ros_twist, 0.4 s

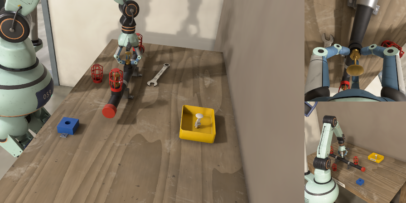R 382 180 919, 0 0 -100, -96 27 0, 30, tips 0 -23 133, 20 11 132, -20 12 133. Base. Camera 639 -943 1471, -10 83 -55, 99 16 7

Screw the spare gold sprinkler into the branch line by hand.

twist: {linear: {x: 0.000, y: 0.000, z: 0.000}, angular: {x: 0.00, y: 0.00, z: -0.09}}
gripper: {position: 0.018}
thumb: {thumb_x: 0.000, thumb_y: 0.017, thumb_z: 0.000}
index: {index_x: -0.013, index_y: -0.005, index_z: 0.000}
middle: {middle_x: 0.015, middle_y: -0.010, middle_z: 0.000}
cmd_vel: {linear: {x: 0.000, y: 0.000}, angular: {z: 0.000}}
